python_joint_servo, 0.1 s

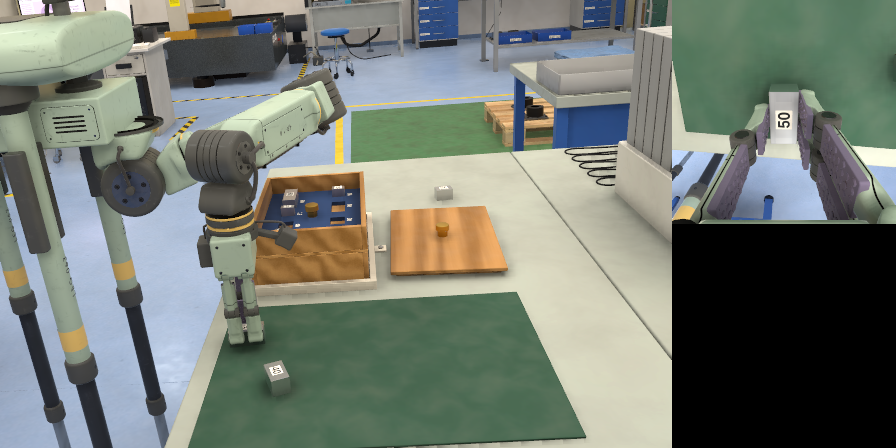R joints -6 109 81 115 69 89 -117, 468 -350 882, 0 0 -100, 10 -100 0, 24. Torso joints 577. Base. Camera 654 -1160 1357, -5 92 -38, 100 3 -8
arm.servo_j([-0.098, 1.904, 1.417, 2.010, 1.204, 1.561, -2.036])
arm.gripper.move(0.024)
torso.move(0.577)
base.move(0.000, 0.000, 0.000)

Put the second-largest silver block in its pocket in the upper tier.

arm.servo_j([-0.100, 1.923, 1.390, 1.995, 1.176, 1.581, -2.029])
arm.gripper.move(0.015)
